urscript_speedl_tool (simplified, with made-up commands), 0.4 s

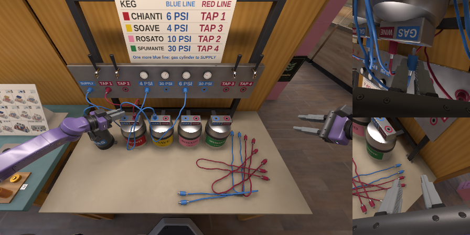R 477 398 327, -31 64 70, 46 -54 71, 38. L -277 483 465, 61 31 72, -76 0 65, 17. Base. Head 1 48. Camera 738, 0 74 67, 100 0 0

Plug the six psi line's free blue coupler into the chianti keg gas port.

right: speedl(in_tool([0.000, 0.000, 0.000, 0.00, 0.00, 0.00]), a=5)
right: rq_move(152)
left: speedl(in_tool([0.020, -0.001, 0.005, 0.00, 0.00, 0.00]), a=5)
left: rq_move(255)
set_base([0.000, 0.000, 0.000])
set_head([0.00, 0.00])
